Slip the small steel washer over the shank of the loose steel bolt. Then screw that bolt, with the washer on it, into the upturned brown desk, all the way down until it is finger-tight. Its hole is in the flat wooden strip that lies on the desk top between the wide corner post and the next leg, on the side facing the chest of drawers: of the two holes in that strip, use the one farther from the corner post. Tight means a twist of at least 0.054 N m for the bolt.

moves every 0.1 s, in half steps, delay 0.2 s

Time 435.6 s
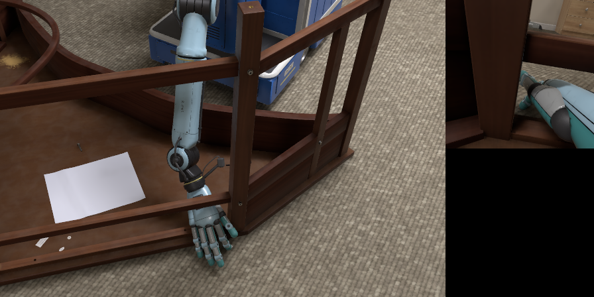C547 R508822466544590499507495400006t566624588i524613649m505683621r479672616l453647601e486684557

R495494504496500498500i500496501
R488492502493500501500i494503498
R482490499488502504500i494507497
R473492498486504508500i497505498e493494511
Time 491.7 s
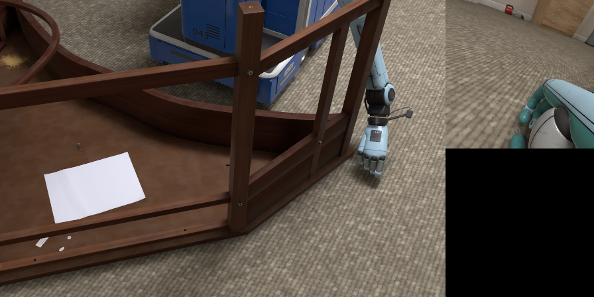C547 R639822527521597486463495407011t520535628i521575629m507552588r488548578l475547570e585678599

R498508494t500499501i500502501
hold
hold
hold
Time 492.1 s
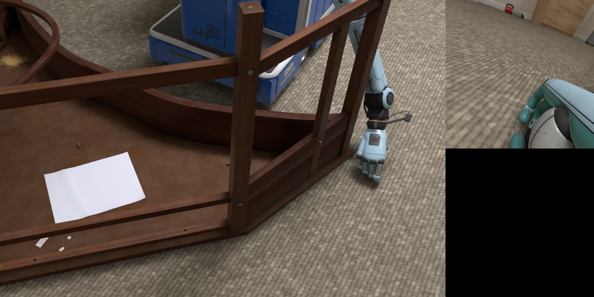C547 R638824526521597486463495407010t520536628i521576629m507552589r488548579l474546571e583682599

hold
R500500500
R500502500
R500504500
R500506500
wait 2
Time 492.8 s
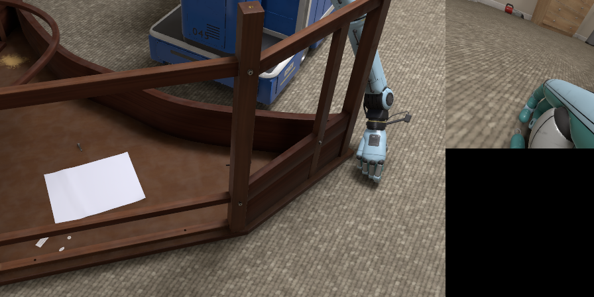C547 R638825526521597486463495407011t520535628i521577630m507552589r488548579l474546571e583683599

hold
Rt501504500i500496500
Rt500505500i500495500
Ri500495500
Rt500503500i500495500
